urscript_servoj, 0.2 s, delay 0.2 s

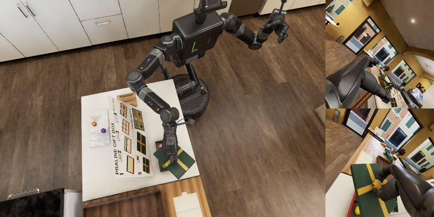R joints 102 64 -83 79 52 -62 50, 645 -510 1002, 27 -11 -96, 84 -46 29, 29, tips 15 24 125, 24 69 125, 6 68 125, -10 42 56, -22 41 51. L joints 35 45 30 133 98 -61 80, 358 225 1232, 9 -99 5, -96 -10 -25, 96, tips 15 12 123, 21 -106 124, 4 -106 125, -13 -107 122, -28 -104 102. Torso joints 210. Base. Camera 799 -612 1940, -40 17 -90, 46 89 -4
servoj([1.7806, 1.1232, -1.4544, 1.3812, 0.9068, -1.0735, 0.8768]) # right
rq_move(177) # right
set_thumb([0.015, 0.024, 0.125]) # right
set_index([0.024, 0.069, 0.125]) # right
set_middle([0.006, 0.068, 0.125]) # right
set_ring([-0.010, 0.042, 0.056]) # right
set_little([-0.022, 0.041, 0.051]) # right
servoj([0.6159, 0.7792, 0.5243, 2.3251, 1.7143, -1.0681, 1.3917]) # left
rq_move(0) # left
set_thumb([0.015, 0.012, 0.123]) # left
set_index([0.021, -0.106, 0.124]) # left
set_middle([0.004, -0.106, 0.125]) # left
set_ring([-0.013, -0.107, 0.122]) # left
set_little([-0.028, -0.104, 0.102]) # left
set_torso([0.210])
set_base([0.000, 0.000, 0.0000])

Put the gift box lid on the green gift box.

servoj([1.7696, 1.0626, -1.4601, 1.2622, 0.9050, -1.2651, 1.0636]) # right
rq_move(216) # right
set_thumb([0.016, 0.043, 0.120]) # right
set_index([0.023, 0.060, 0.123]) # right
set_middle([0.006, 0.059, 0.122]) # right
set_ring([-0.010, 0.042, 0.057]) # right
set_little([-0.021, 0.041, 0.052]) # right
servoj([0.6184, 0.7808, 0.5241, 2.3249, 1.7148, -1.0675, 1.3934]) # left
set_base([0.000, 0.000, 0.0001])
